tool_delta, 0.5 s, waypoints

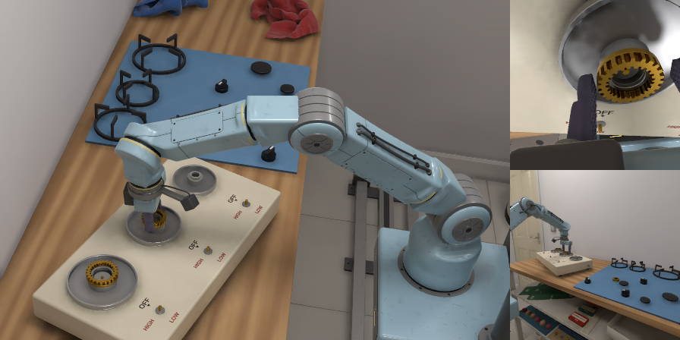R -103 1142 1183, 9 100 -1, 12 0 99, 58. Base. Camera 1252, 6 64 77, 100 -9 0

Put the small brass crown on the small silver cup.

R483542467499501500491 B500500500
